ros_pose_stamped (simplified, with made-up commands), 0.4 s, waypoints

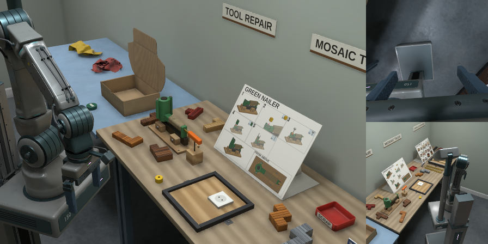R 322 -166 255, 0 0 -100, 0 -100 0, 110. Base. Camera 888 -950 980, -30 83 -48, 94 34 0
pose: {position: {x: 0.3222, y: -0.1662, z: 0.2545}, orientation: {x: 1.000, y: 0.000, z: -0.001, w: 0.000}}
gripper: {position: 0.1100}
base: {forward: 0.0000, left: 0.0000, turn_left: 0.000}

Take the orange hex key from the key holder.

pose: {position: {x: 0.3204, y: -0.1663, z: 0.2551}, orientation: {x: 1.000, y: 0.000, z: 0.000, w: 0.000}}
base: {forward: 0.0237, left: 0.0000, turn_left: 0.007}
